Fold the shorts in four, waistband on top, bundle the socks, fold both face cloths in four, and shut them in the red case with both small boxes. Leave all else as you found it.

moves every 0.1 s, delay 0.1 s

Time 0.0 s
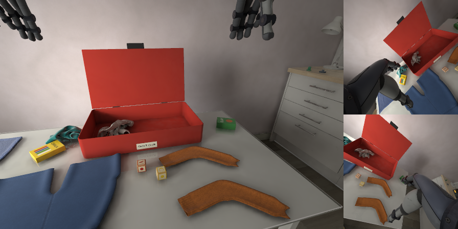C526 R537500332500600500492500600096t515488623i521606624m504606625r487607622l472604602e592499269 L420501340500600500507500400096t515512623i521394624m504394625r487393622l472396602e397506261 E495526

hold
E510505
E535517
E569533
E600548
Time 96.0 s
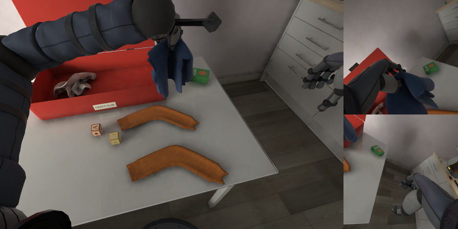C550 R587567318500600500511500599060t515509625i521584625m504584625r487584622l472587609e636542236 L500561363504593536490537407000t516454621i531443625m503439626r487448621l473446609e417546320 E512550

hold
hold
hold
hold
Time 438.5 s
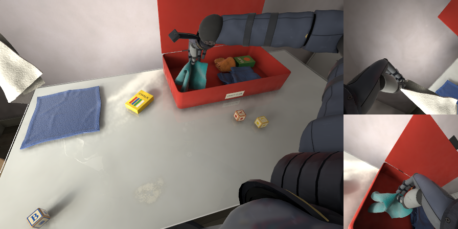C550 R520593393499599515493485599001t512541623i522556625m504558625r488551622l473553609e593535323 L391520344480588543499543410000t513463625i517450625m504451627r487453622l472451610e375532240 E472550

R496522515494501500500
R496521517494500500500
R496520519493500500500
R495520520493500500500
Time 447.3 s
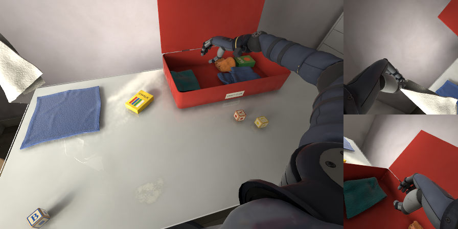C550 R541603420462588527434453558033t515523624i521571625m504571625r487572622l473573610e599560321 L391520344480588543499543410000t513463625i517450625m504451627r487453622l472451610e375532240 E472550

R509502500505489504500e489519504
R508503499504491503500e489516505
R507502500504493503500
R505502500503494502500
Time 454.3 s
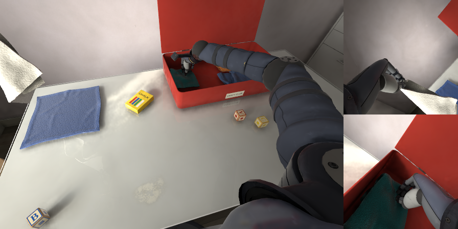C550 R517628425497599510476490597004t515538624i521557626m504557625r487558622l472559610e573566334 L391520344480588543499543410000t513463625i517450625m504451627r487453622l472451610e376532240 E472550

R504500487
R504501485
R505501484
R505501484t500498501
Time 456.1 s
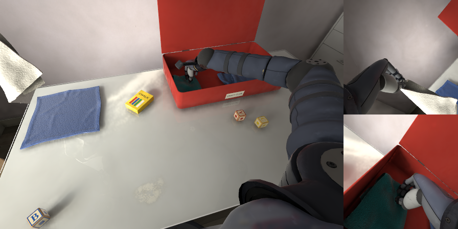C550 R521628411497599510476490597014t515533624i521562625m504562625r487563622l472564610e586564329 L391520344480588543499543410000t513463625i517450625m504451627r487453622l472451610e376532240 E472550

R498494501496500499500t500483499i500506500m500509500r500508500
R498492502496500499500t500490499i500499501m500498501
R499492503496500499500t500510500m500499501r500502500l500500499
R498493503494500498500t501522499i500496500m500498500
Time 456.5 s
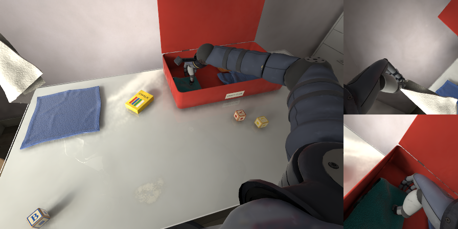C550 R521626411499600505477495597053t515509623i521576625m504579624r487574622l472576610e584563330 L391520344480588543499543410000t513463625i517450625m504451627r487453622l472451610e376532240 E472550

R497493504494500498500t500502501i500499500m500498500r500501500l500502500
R496495504493500499500t500496501i500499500m500499500r500499500l500501500
R496498504493500499500t499495501i500502500m500498501r500501500l500502500
R496498505493500498500r500501500
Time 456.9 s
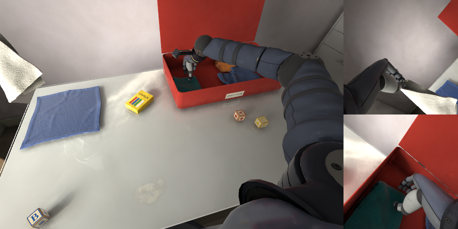C550 R520623412501600496477504597042t515518624i521574625m504576625r487575622l472577609e579562332 L391520344480588543499543410000t513463625i517450625m504451627r487453622l472451610e376532240 E472550

R495498506494500498500m500499500
R495499506494500498500
R495500507493500498500
R494499507494500498500
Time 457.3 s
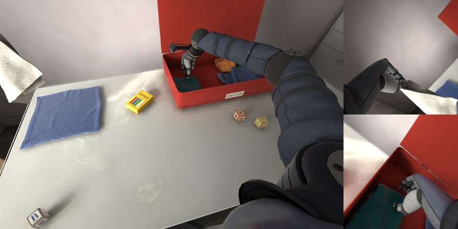C550 R518623414504599486477515596042t515518624i521575625m504575625r487576622l472578609e572562335 L391520344480588543499543410000t513463625i517450625m504451627r487453622l472451610e376532240 E472550

R494499506495500499500
R496499505496500499500
R497500505497500499500
R497500503498500499500
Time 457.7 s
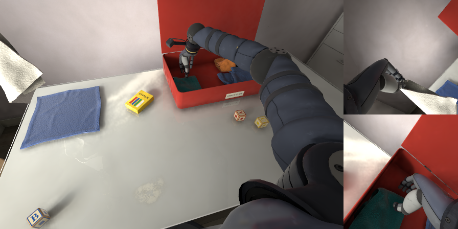C550 R516622417505597478477523595042t515518624i521575625m504575625r487576622l472578609e562562337 L391520344480588543499543410000t513463625i517450625m504451627r487453622l472451610e376532240 E472550

R498500502498500500500
R499499501499500500500
hold
hold
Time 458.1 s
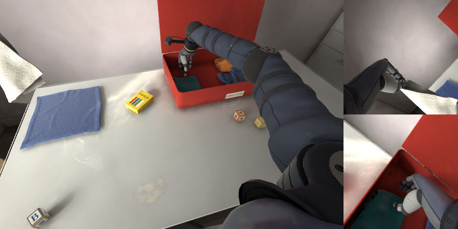C550 R515622418506597475477526594042t515518624i521575625m504575625r487576622l472578609e558562338 L391520344480588543499543410000t513463625i517450625m504451627r487453622l472451610e376532240 E472550

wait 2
Rt500497500i500503500m500503500r500503500l500503500
R501502498
R501503496
R501504496
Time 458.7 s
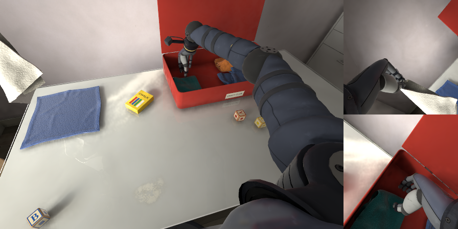C550 R515623417506597475477526594046t515517624i521578625m504578625r487578622l472580609e559562338 L391520344480588543499543410000t513463625i517450625m504451627r487453622l472451610e376532240 E472550

R501504496
R501504496
R501504497
R501505497
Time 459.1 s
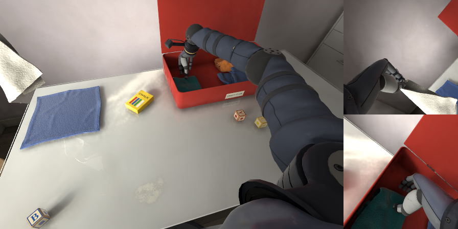C550 R515624416506597475477526594048t515516624i521578625m504578625r487578622l472581609e561562338 L391520344480588543499543410000t513463625i517450625m504451627r487453622l472451610e376532240 E472550

R501506497
R501506498
R500505498
R500505498
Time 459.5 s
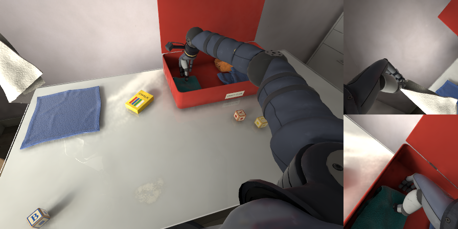C550 R516627415506597475477526594048t515516624i521578625m504578625r487578622l472581609e562563337 L391520344480588543499543410000t513463625i517450625m504451627r487453622l472451610e375532240 E472550

R500505499
R500505499
R500505499
R500505500
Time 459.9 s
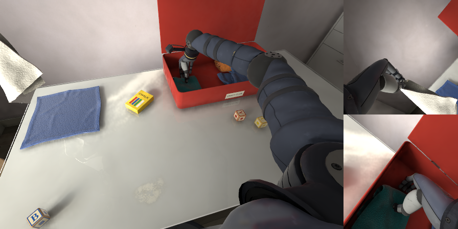C550 R516629414506597475477526594048t515516624i521578625m504578625r487578622l472581609e562564337 L391520344480588543499543410000t513463625i517450625m504451627r487453622l472451610e375532240 E472550

R500504500
hold
Rt501500500
hold
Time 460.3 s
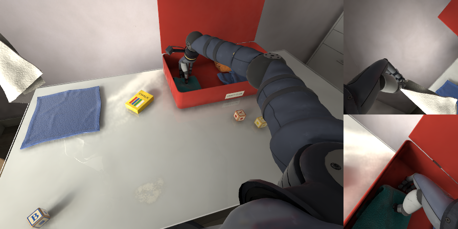C550 R515630415506597475477525594047t515515624i521577625m504578625r487578622l472581609e562565337 L391520344480588543499543410000t513463625i517450625m504451627r487453622l472451610e375532240 E472550

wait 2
Rt500502500i500500501m500498500r500498500l500498500
R501503498t500505500i500499500m500499500r500494500l500494500
R501503497t501513498i500494499m500497499
R501503496t501516497i500492499m500496499r500496500l500496500
R501503497t502521495i500488498m500493499r500497500l500497500e502498500
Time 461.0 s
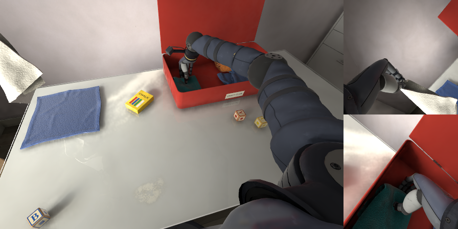C550 R516630414506597475477525594037t515523624i521574625m504576625r487573622l472575609e563565337 L391520344480588543499543410000t513463625i517450625m504451627r487453622l472451610e376532240 E472550

R501502497t502521494i500489498m500493499r500496500l500496500e502497501
R501501498i500490498m500493499r500496500l500495500
R501501498t501512496i500491498m500494499r500495500l500495500
R501501497t501509498i500492499m500494500r500495500l500495500
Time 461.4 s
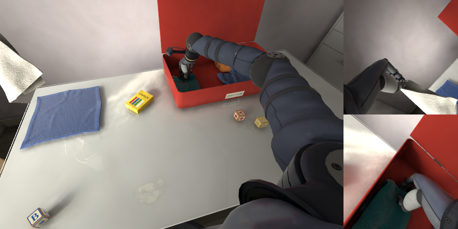C550 R516630413506597475477525594013t516539620i521565623m504569624r487569622l472570609e564564337 L391520344480588543499543410000t513463625i517450625m504451627r487453622l472451610e376532240 E472550

R501501497
R501501497t501510497i499491498m500495499r500496500l500496500
R502501497t501510497i499490498m500495499r500496500l500496500
R502501497t501509497m500495499r500496500
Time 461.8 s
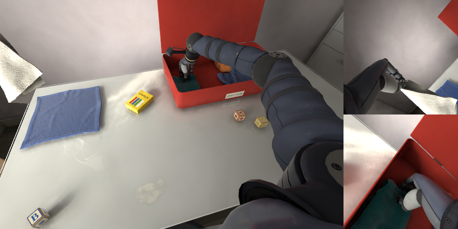C550 R516630412506597475477525594009t516540621i521563624m504565624r487564622l472565609e565564337 L391520344480588543499543410000t513463625i517450625m504451627r487453622l472451610e376532240 E472550

Rt502511496i500490497m500495499l500498500
R501501497t502514495i500489497m500495499r500498500l500498500
R501501497m500495499r500498500
R501500497t502515494i500488496m500495498l500498500
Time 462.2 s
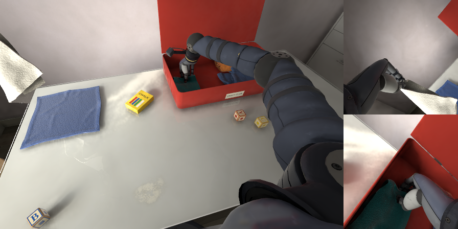C550 R516630411506597475477525594008t516540621i521563625m504563625r487560622l472562609e567564336 L391520344480588543499543410000t513463625i517450625m504451627r487453622l472451610e376532240 E472550

Rt502515494i500487496m500494498r500498500l500498500
R501501498
hold
Rt502516494i499487496m501494498r500498499l500499500
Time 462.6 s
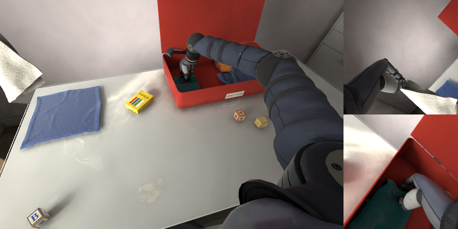C550 R516630410506597475477526594007t516540621i522562625m504562625r487559622l472560609e568564336 L391520344480588543499543410000t513463625i517450625m504451627r487453622l472451610e376532240 E472550

hold
hold
Rt502517493i499486495m500493497r500498500l500499500
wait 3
R501498499m500493498
R501495498501500500500
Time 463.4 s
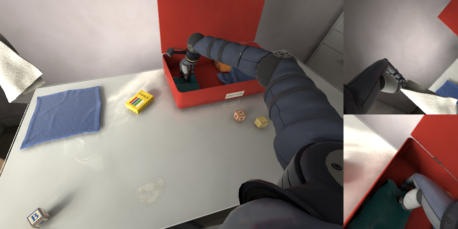C550 R516630410506597475477526594006t516540622i521562625m504562625r487557622l473558609e568564336 L391520344480588543499543410000t513463625i517450625m504451627r487453622l472451610e376532240 E472550

R501491498502500500500
R501486497503500501500i499486495l500499500
R502482496504500501500m501493497
R502479494505500501500t502518492
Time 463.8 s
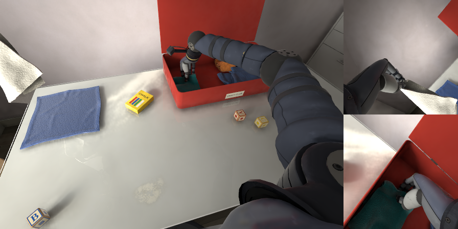C550 R517626409506597478477523595006t516540622i521561625m504561625r487557622l473558609e571562335 L391520344480588543499543410000t513463625i517450625m504451627r487453622l472451610e376532240 E472550

R502475491506499501500
R503473489506500502500i499486495
R504472487506500502500
R504473486507500502500t502518493e522487491
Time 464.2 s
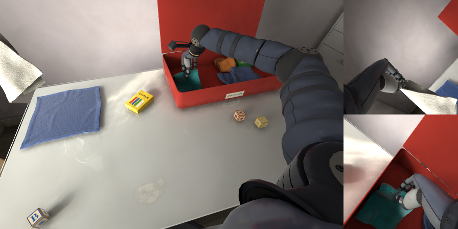C550 R518618407504599485476516596006t516540622i521561625m504561625r487557622l473557609e579559333 L391520344480588543499543410000t513463625i517450625m504451627r487453622l472451610e376532240 E472550

R503473486507500502500e521488490
R503474485507500502500r500498500
R503477486507500502500i499485495
R503480487506500501500m500492497
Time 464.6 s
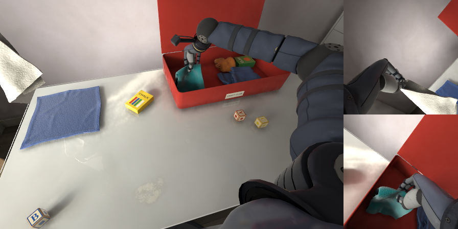C550 R519605400501600496476504597006t516541622i521562625m504561626r487557622l473557609e588554328 L391520344480588543499543410000t513463625i517450625m504451627r487453622l472451610e376532240 E472550

R503483489505500501500t502518492l500499500
R502486491504500501500
R502491494503500501500
R501494495
